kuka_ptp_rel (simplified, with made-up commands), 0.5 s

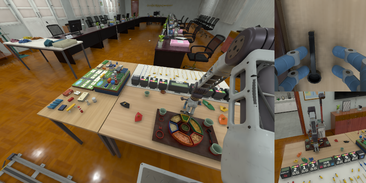R joints 8 56 96 0 29 -5, 814 -80 20, -1 0 -100, 100 -5 -1, 39, tips 19 -28 146, 18 28 146, -18 28 147, -18 -28 146. Torso joints 496. Base. Head 15 42. Camera 246 212 674, 71 19 -67, 26 -97 0

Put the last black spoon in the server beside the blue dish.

PTP_REL {A1 -0.13, A2 0.08, A3 -0.13, A4 0.00, A5 0.06, A6 0.13}
GRIP(30.3)
SET_thumb({thumb_x 0.0, thumb_y 5.3, thumb_z 0.0})
SET_index({index_x 0.0, index_y -5.0, index_z 0.0})
SET_middle({middle_x 0.0, middle_y -6.2, middle_z 0.1})
SET_ring({ring_x 0.0, ring_y 6.6, ring_z 0.0})
